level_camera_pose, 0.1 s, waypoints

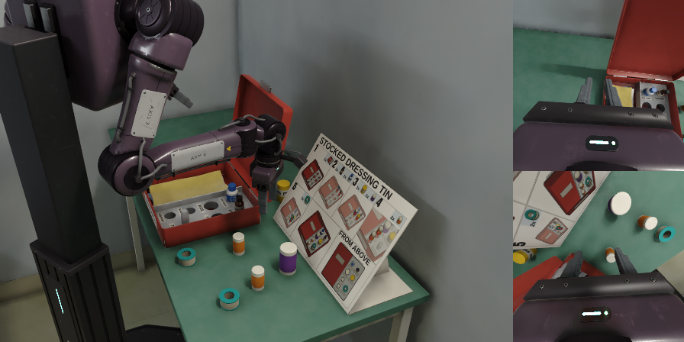R 29 705 1032, 0 100 -1, -36 -1 -93, 60. L -227 588 1440, 64 71 29, 42 0 -91, 24. Base. Camera 868, 0 51 86, 100 0 0
R507676508500600499464499407060 L443647610564571529542500409024 B500500500

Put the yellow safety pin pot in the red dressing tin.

L451644610563571532544500410024 B499500500
